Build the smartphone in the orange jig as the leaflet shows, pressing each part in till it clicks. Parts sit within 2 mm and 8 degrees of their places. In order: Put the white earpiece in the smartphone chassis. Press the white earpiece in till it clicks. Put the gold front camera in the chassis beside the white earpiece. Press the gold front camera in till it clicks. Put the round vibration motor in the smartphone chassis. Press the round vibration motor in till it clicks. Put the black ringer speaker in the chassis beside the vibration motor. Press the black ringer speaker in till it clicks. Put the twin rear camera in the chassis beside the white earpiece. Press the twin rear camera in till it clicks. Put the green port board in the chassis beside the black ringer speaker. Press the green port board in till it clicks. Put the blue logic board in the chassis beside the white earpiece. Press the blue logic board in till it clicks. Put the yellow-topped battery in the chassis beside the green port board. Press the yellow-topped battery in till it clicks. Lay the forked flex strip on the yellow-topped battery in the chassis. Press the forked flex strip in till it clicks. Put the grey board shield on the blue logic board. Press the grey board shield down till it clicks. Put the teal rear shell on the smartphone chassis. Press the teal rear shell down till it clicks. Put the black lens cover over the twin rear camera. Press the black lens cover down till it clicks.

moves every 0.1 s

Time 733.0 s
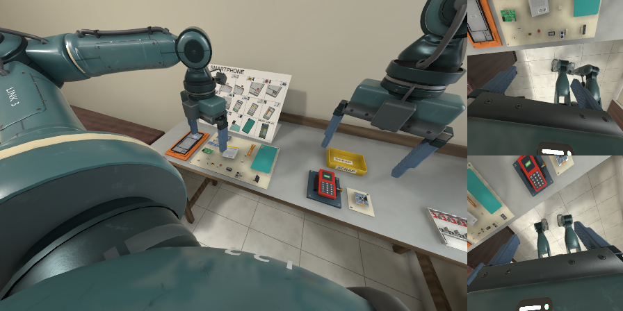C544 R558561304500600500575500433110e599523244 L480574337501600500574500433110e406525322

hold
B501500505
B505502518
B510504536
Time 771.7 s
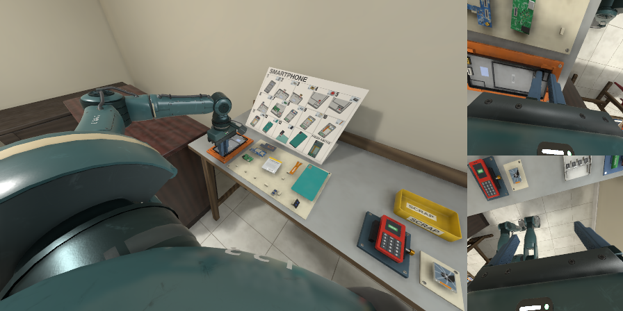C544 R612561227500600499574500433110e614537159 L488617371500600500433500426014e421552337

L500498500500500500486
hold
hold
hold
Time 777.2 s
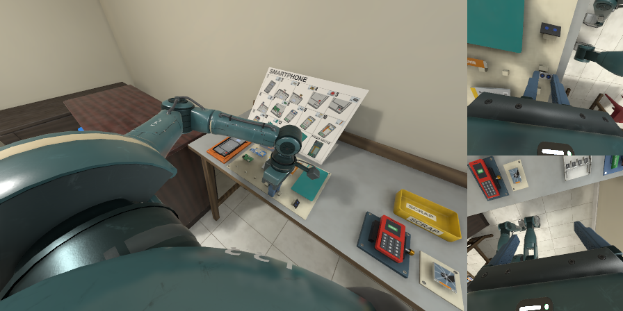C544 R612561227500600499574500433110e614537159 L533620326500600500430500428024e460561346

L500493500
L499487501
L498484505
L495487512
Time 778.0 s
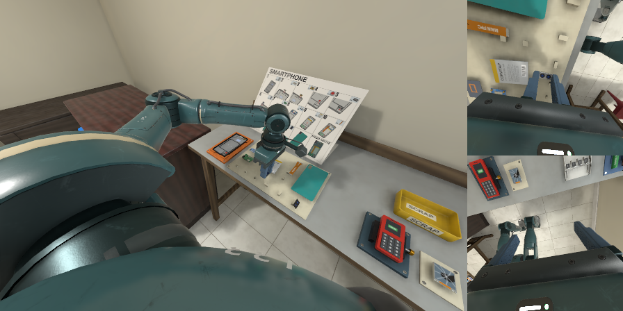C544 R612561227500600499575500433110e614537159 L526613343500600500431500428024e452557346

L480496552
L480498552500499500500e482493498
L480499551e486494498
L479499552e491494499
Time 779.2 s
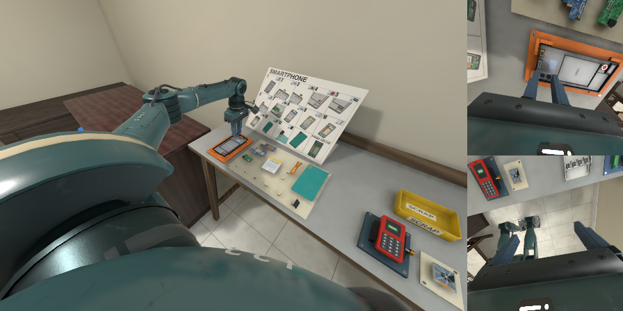C544 R612561227500600499574500433110e614537159 L502614402500600499433499426024e451555346

L494503516
hold
hold
L501500500501500500500
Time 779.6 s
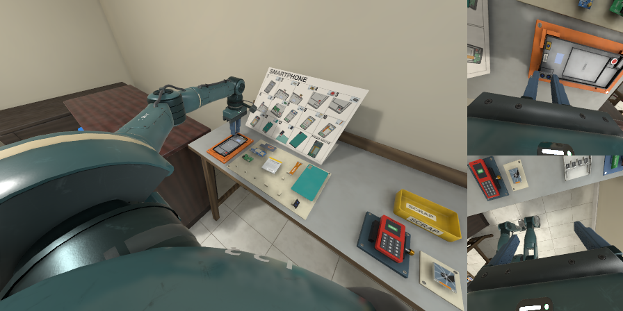C544 R612561227500600499574500433110e614537159 L501615406500600500433500426024e453555347

hold
L500500500
L499501498
L500503497
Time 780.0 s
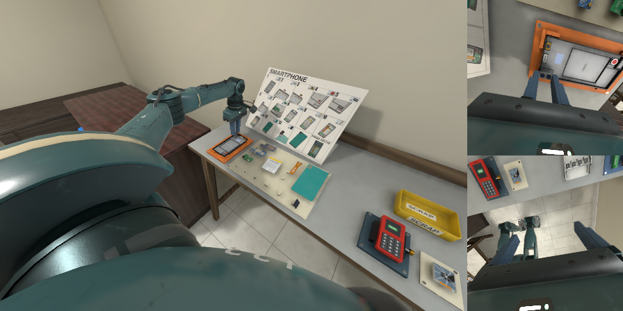C544 R612561227500600499575500433110e614537159 L500615405500600500433500426024e453555346

L500504498
L500504499
L500504500
L500503500
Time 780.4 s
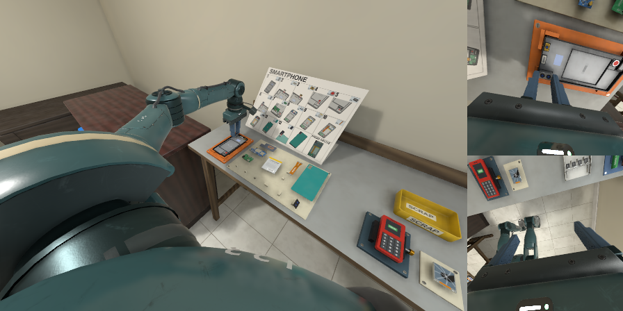C544 R612561227500600499575500433110e614537159 L500617405500600500433500426024e452556346

hold
hold
hold
L500500500500500500503
hold
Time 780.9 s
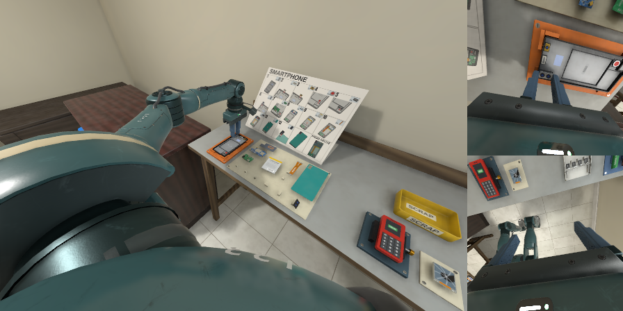C544 R612561227500600499575500433110e614537159 L500617405500600500433500426027e452556346

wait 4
L500499500
L500498500500500500473
hold
hold
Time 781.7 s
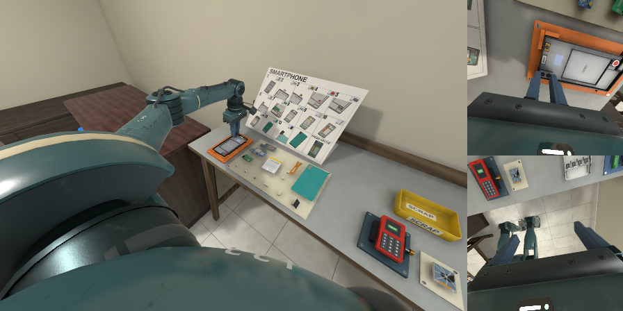C544 R612561227500600499574500433110e614537159 L500616405500600500433500426014e452556346

hold
hold
hold
L501500500
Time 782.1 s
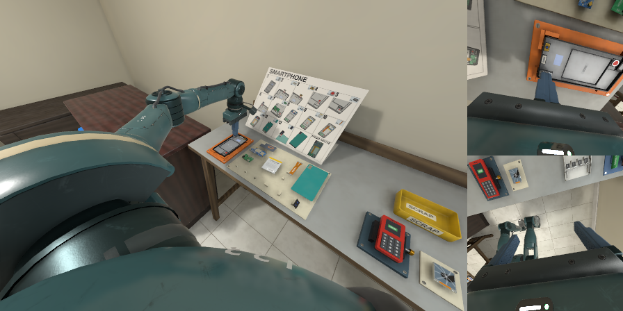C544 R612561227500600499574500433110e614537159 L500616405500600500433500426000e452556346

L503501498
L505501496
L504501496
hold
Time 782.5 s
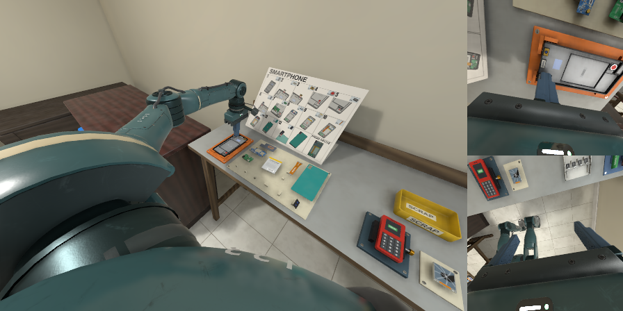C544 R612561227500600499574500433110e614537159 L502617404500600500433500426000e452556346

L500501500
L500502500
L500502500
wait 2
L500504500
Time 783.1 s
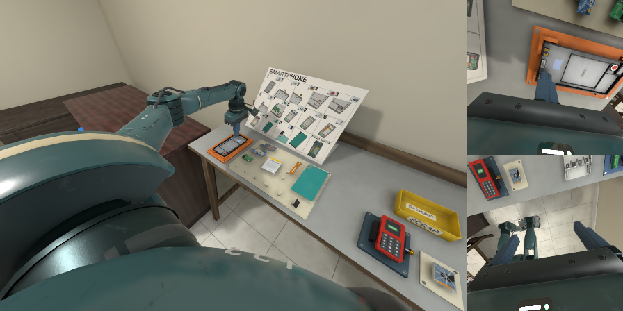C544 R612561227500600499575500433110e614537159 L502617404500600500433500426000e452556346

L500507500
L500509500
L500511500
hold
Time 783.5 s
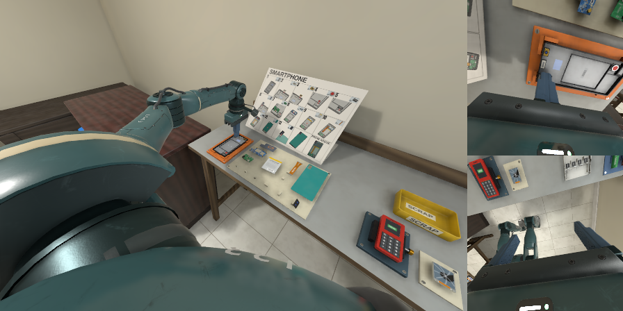C544 R612561227500600500574500433110e614537160 L502618405501600501433501426000e453557347

hold
hold
L500502500
L500494499e498493501
L501491496499496500500
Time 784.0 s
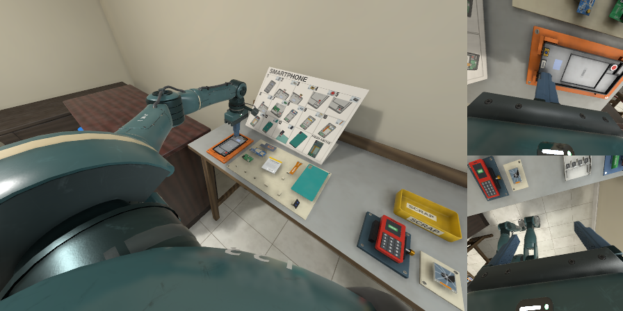C544 R612561227500600499574500433110e614537159 L502617404500600500433500426000e452556346

L502490492500491500516
L506493483500482500500
L509494476500474500500
L510495470499468500500
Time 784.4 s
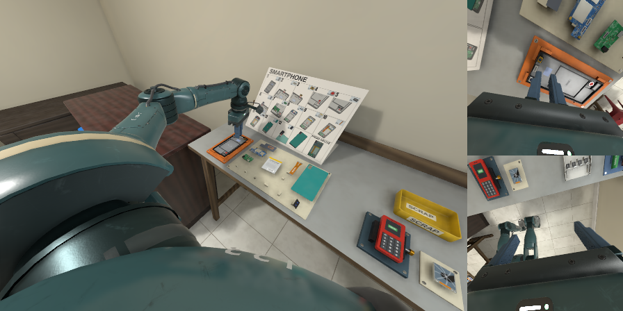C544 R612561227500600499575500433110e614537159 L505613396500600501457500410016e448554346

L511496467499465499500
L511498465499462499500
L511500465499461500500e490499498
L512501465499462500500e494499499
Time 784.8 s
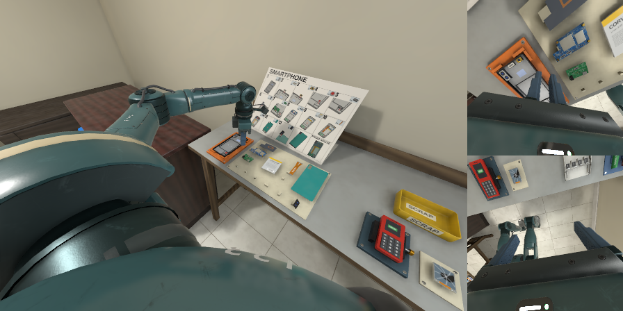C544 R612561227500600499574500433110e614537159 L509613382500600501509501400016e443555345

L512503465499462500500e495499499
L511505465499462500500
L511506466499463500500
L509506472499469500500
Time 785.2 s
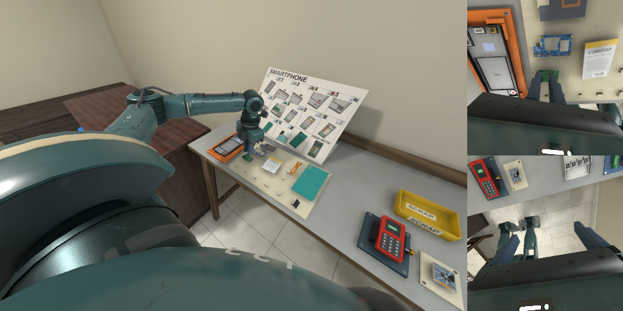C544 R612561227500600499574500433110e614537159 L514615368500600501558501418016e441555345

L507505480499477500500
L504503490499488500500
L501502496
hold
L500500500500500500500
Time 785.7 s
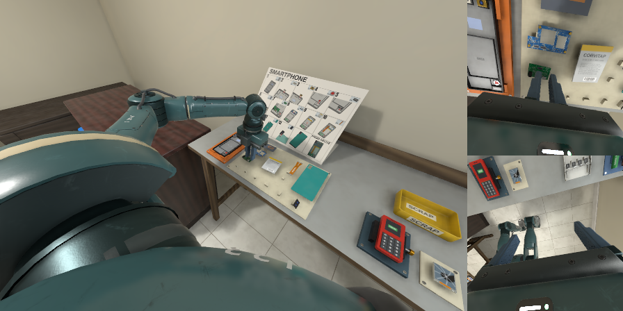C544 R612561227500600499575500433110e614537159 L515616364500600500570500428016e442556345

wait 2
L499504500500501500500
L499508499500502500500
L498508499
L500505500
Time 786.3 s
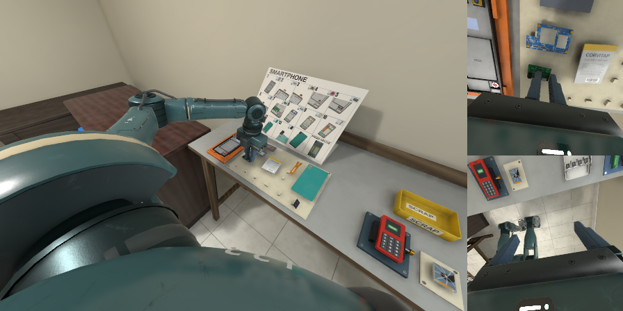C544 R612561227500600499575500433110e614537159 L515618364500600500569500427016e441557344

hold
L500501500
hold
L500500500500500500492
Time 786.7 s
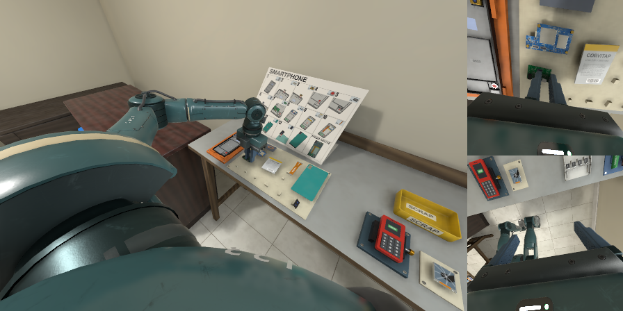C544 R612561227500600499575500433110e614537159 L515618364500600500568500427016e441557344

hold
hold
hold
hold
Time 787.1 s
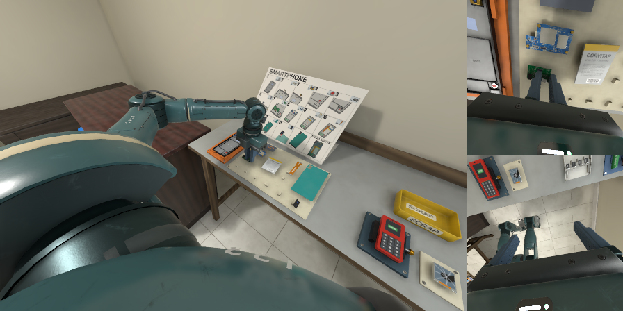C544 R612561227500600499574500433110e614537159 L515618364500600500568500427014e441557344

hold
hold
hold
L500500500500500500497
hold
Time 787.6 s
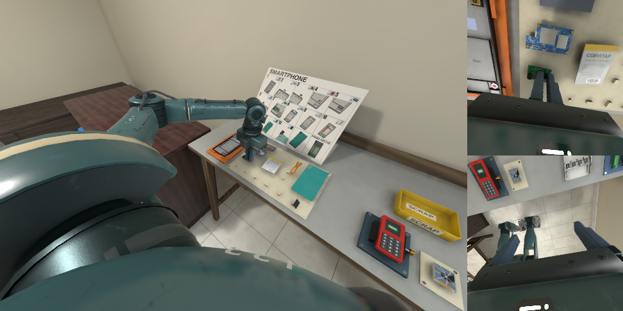C544 R612561227500600499574500433110e614537159 L515618364500600500568500427008e441557344

hold
L500494500
L499488500
L496487502
L490492503500499500500
